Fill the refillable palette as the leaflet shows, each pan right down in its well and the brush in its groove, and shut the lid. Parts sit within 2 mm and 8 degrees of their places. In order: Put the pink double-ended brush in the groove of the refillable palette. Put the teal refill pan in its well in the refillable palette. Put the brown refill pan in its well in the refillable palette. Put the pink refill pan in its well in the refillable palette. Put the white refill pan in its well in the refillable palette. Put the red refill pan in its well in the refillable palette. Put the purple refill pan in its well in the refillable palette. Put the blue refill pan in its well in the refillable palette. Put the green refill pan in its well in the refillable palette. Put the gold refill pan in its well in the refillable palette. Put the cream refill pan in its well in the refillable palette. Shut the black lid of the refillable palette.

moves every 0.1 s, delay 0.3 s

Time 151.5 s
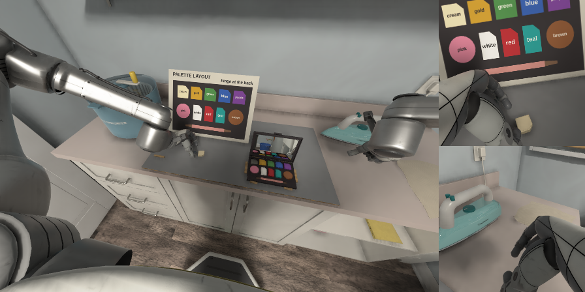C547 R629604337500589545600500498014t516529622i518572623m507547580r489543571e641510256 L473621356544590501501500400021t515475622i517423623m507453580r489457571e388518321 E511547

L499500500500500500500
hold
R499499499
L500499499
hold
hold
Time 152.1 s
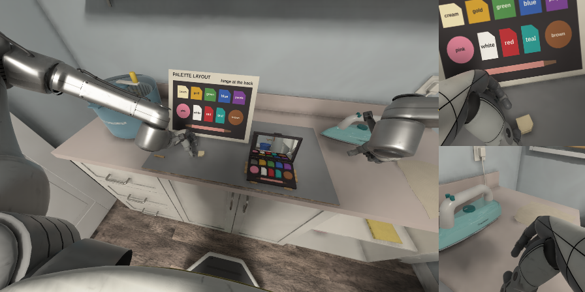C547 R629605337500589545600500498014t516529622i518572623m507547580r489543571e641510256 L473621357544590500499500400021t515475622i517423623m507453580r489457571e387518321 E511547

hold
L502502499t500501500i500499500
L505505499
L509509499
L511510499
L509510499
L505508499
R499498499 L502506499
